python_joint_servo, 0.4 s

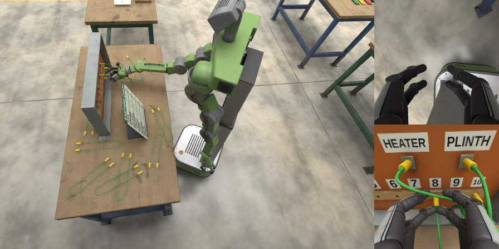R joints -14 34 9 41 59 -23 39, 803 52 944, 82 48 -31, 51 -86 0, 22, tips 18 -19 146, 18 19 147, -18 6 142, -18 -7 142. L joints -17 -40 20 19 -1 -19 -153, -147 275 491, -27 11 -96, 96 1 -27, 40, tips 18 28 147, 18 -28 147, -18 -28 147, -18 28 147. Torso joints 750. Base. Camera -42 848 2112, 12 -48 -87, -93 -37 8
right.servo_j([-0.244, 0.589, 0.151, 0.708, 1.029, -0.394, 0.676])
right.gripper.move(0.022)
right.move_thumb(0.018, -0.019, 0.146)
right.move_index(0.018, 0.019, 0.147)
right.move_middle(-0.018, 0.006, 0.142)
right.move_ring(-0.018, -0.007, 0.142)
left.servo_j([-0.297, -0.692, 0.352, 0.334, -0.015, -0.340, -2.669])
left.gripper.move(0.040)
left.move_thumb(0.018, 0.028, 0.147)
left.move_index(0.018, -0.028, 0.147)
left.move_middle(-0.018, -0.028, 0.147)
left.move_ring(-0.018, 0.028, 0.147)
torso.move(0.750)
base.move(0.000, 0.000, 0.000)

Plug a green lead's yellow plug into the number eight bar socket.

right.servo_j([-0.257, 0.749, 0.007, 0.628, 1.151, -0.342, 0.522])
right.move_middle(-0.018, -0.009, 0.133)
right.move_ring(-0.018, 0.008, 0.133)
left.servo_j([-0.303, -0.692, 0.356, 0.332, -0.001, -0.343, -2.675])
left.move_index(0.018, -0.028, 0.146)
left.move_middle(-0.018, -0.028, 0.146)
left.move_ring(-0.018, 0.028, 0.146)
base.move(0.000, 0.000, -0.001)
